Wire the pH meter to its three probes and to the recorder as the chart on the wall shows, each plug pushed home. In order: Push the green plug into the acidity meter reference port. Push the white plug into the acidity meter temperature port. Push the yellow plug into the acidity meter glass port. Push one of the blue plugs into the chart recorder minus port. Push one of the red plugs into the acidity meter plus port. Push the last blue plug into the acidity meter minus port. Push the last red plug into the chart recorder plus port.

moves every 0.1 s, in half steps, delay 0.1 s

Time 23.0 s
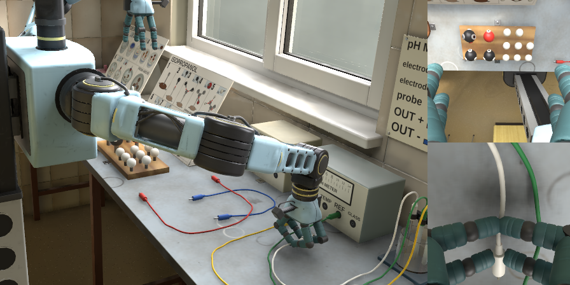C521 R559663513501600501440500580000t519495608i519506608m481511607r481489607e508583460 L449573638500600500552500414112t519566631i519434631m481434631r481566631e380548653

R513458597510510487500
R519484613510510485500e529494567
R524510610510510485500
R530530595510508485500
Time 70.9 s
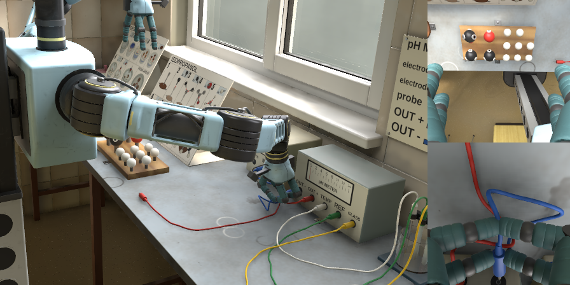C521 R554662562516598510447500585000t519495606i519505606m481511607r481489607e515589488 L449573638500600500552500414112t519566631i519434631m481434631r481566631e380548653

R502502500
hold
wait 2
R504498501
R509498505
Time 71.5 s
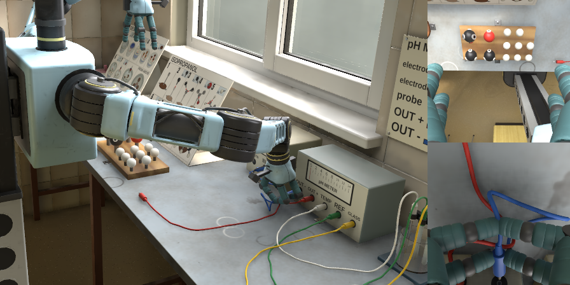C521 R554663563517598510448500585000t519495606i519505606m481511607r481489607e515589489 L449573638500600500552500414112t519566631i519434631m481434631r481566631e380548653

R511498507
R511500507
R509500505
R509502505
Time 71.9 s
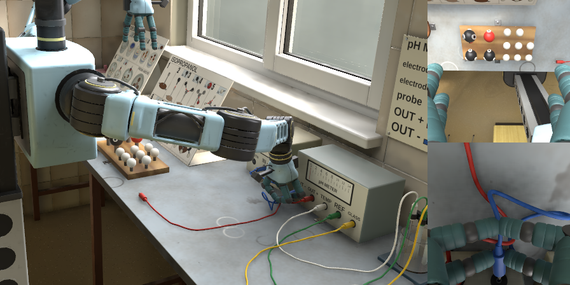C521 R556663564516598510448500585000t519495606i519505606m481511607r481489607e515590491 L449573638500600500552500414112t519566631i519434631m481434631r481566631e380548653

R509498505
R509496505
R509492505
R509490505
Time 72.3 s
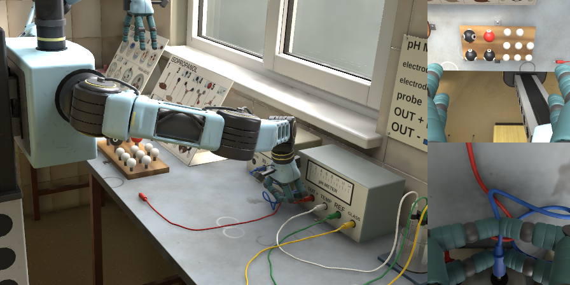C521 R558663565516598510448500585000t519495606i519505606m481511607r481489607e515590493 L449573638500600500552500414112t519566631i519434631m481434631r481566631e380548653

R513492508r500521480
R518494512
R520496514
R522496513
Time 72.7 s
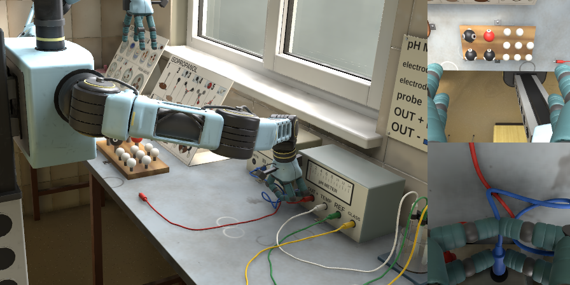C521 R559662566516598510448500585000t519495606i519505606m481511607r481489607e515590494 L448573638500600500552500414112t519566631i519434631m481434631r481566631e380548653

R522498511
hold
R508498503
R502498500
